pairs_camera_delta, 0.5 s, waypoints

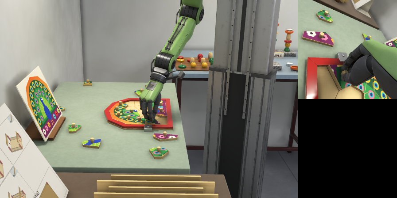R 11 69 1549, -2 93 36, -58 28 -77, 4, tips 15 37 124, 24 57 125, 6 54 125, -10 42 58. Base. Camera 1404, 1 -94 -34

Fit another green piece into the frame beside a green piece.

position x=+0 y=+4 z=+1 rotation rx=-0.1 ry=-0.1 rz=-0.2 grip=-1 thumb thumb_x=+0 thumb_y=-1 thumb_z=+0 index index_x=+0 index_y=+1 index_z=+0 middle middle_x=+0 middle_y=+0 middle_z=+0 ring ring_x=+0 ring_y=+0 ring_z=+0 | base forward=+0 left=+0 turn_left=+0.0
